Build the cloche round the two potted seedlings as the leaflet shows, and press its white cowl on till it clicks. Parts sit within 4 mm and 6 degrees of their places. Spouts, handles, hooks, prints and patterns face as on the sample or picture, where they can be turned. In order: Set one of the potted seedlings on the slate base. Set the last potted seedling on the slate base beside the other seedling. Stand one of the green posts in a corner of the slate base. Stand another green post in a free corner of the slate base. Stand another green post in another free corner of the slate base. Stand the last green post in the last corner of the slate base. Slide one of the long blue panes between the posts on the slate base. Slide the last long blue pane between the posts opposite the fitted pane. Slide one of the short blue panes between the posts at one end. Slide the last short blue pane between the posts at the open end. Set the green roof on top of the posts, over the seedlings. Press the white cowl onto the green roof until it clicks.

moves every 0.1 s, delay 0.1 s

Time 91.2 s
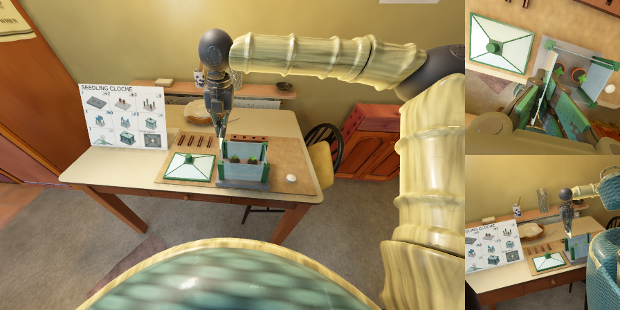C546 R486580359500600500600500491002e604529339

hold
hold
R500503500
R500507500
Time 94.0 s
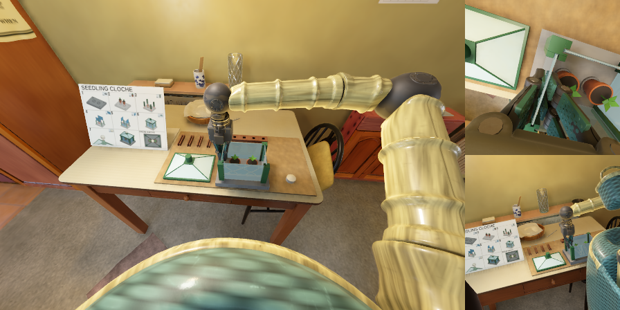C546 R486609359502600499600498491014e603543344

hold
hold
hold
R500493499
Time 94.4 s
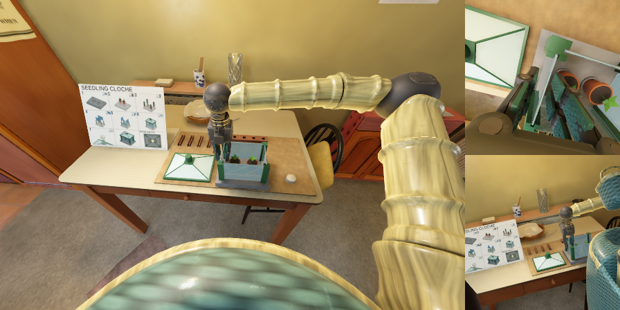C546 R486609359502600499600498491024e603543344

R499485499500500500526
R496475500
R491470501
R480477503
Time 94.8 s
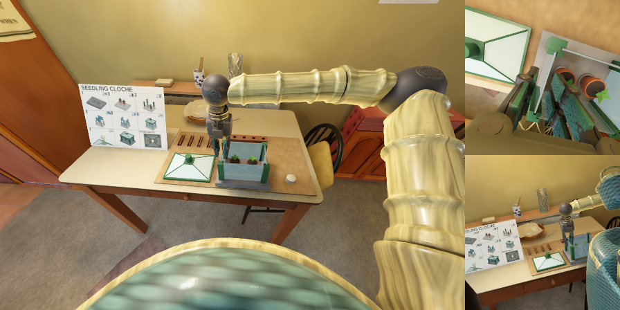C546 R485601359502600499600498491024e603540343

R469491504
R457504505500500501500e462502515
R451511506e455507517
R450515506e452508516
